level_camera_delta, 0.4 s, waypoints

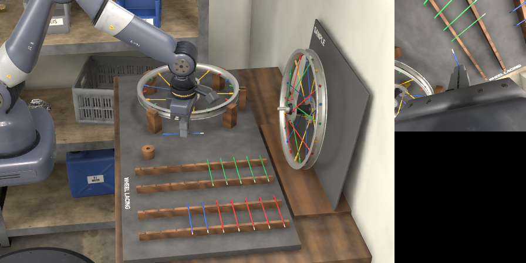R -36 901 1336, 0 100 5, -22 5 -98, 1. Base. Camera 1036, 0 56 83, 100 0 0

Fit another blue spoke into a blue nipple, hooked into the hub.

R509469614492421498499 B500500500
